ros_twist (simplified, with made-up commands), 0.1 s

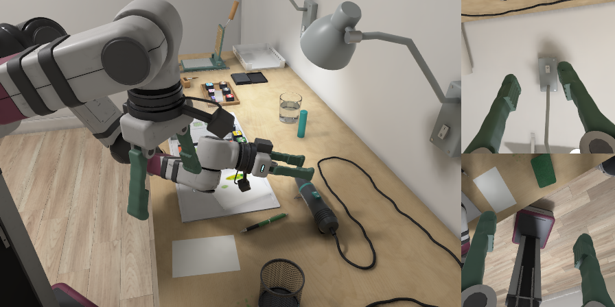R 521 76 341, 0 0 -100, 0 -100 0, 100. L 588 443 171, 77 58 -25, -63 76 -17, 51. Camera 807 -214 666, -44 70 -56, 85 53 0

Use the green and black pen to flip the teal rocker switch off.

right_twist: {linear: {x: 0.000, y: 0.000, z: 0.000}, angular: {x: 0.00, y: 0.00, z: 0.00}}
right_gripper: {position: 0.100}
left_twist: {linear: {x: -0.127, y: -0.117, z: -0.191}, angular: {x: -0.50, y: 0.85, z: 0.58}}
left_gripper: {position: 0.051}
